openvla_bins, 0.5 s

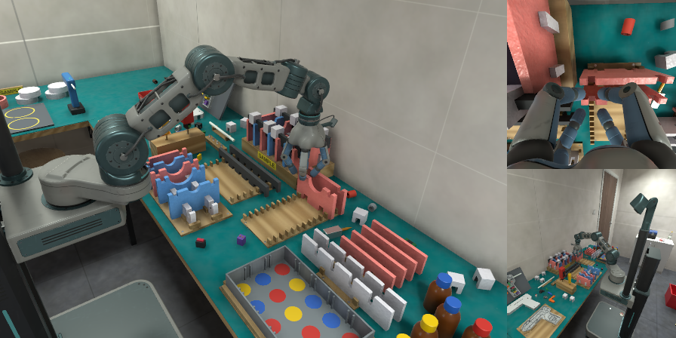R 152 4 1129, -1 85 53, -22 51 -83, 37, tips 0 -28 157, 28 0 157, 0 28 157, -28 0 158. Base. Camera 699, 1 -85 -53

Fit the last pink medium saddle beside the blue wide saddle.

128 136 133 128 129 128 58 128 128 128 128 128 128 128 128 128 128 128 128 128 128 128
